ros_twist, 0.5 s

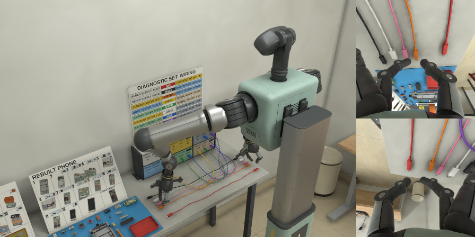R 319 -208 62, -6 -26 -96, 97 21 -12, 18, tips 0 -19 145, 23 103 129, 0 17 147, -23 103 129. L 366 401 51, 6 20 -98, -98 21 -2, 18, tips 0 19 145, 23 -103 129, 0 -17 147, -23 -103 129. Base. Camera -779 1056 1299, 72 -48 -50, -57 -82 -3

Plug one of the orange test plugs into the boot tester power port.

right_twist: {linear: {x: 0.053, y: 0.021, z: 0.004}, angular: {x: 0.09, y: -0.20, z: -0.11}}
right_gripper: {position: 0.018}
right_thumb: {thumb_x: 0.000, thumb_y: 0.000, thumb_z: 0.000}
right_index: {index_x: 0.000, index_y: 0.000, index_z: 0.000}
right_middle: {middle_x: 0.000, middle_y: 0.000, middle_z: 0.000}
right_ring: {ring_x: 0.000, ring_y: 0.000, ring_z: 0.000}
left_twist: {linear: {x: 0.000, y: -0.001, z: 0.000}, angular: {x: 0.00, y: 0.00, z: 0.00}}
left_gripper: {position: 0.019}
left_thumb: {thumb_x: 0.000, thumb_y: 0.000, thumb_z: 0.000}
left_index: {index_x: 0.000, index_y: 0.000, index_z: 0.000}
left_middle: {middle_x: 0.000, middle_y: 0.000, middle_z: 0.000}
left_ring: {ring_x: 0.000, ring_y: 0.000, ring_z: 0.000}
cmd_vel: {linear: {x: 0.000, y: 0.000}, angular: {z: 0.000}}
